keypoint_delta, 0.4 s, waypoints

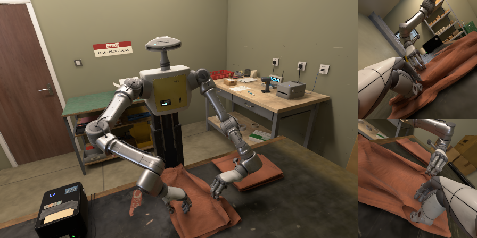R -62 738 636, 0 100 0, 96 0 29, 37, tips 14 24 134, 25 78 135, 7 77 135, -11 78 131. L 119 727 692, -45 86 -22, 78 50 38, 0, tips 18 -48 132, 25 -62 136, 6 -61 135, -11 -57 132. Base. Camera 768, -3 42 91, 100 8 0

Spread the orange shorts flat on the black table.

R505501501495498500486502497t500502500i500499500m500500500r500497500 L500500500504503501497498498t500491497i498511496m500503498r500500500 B500500500
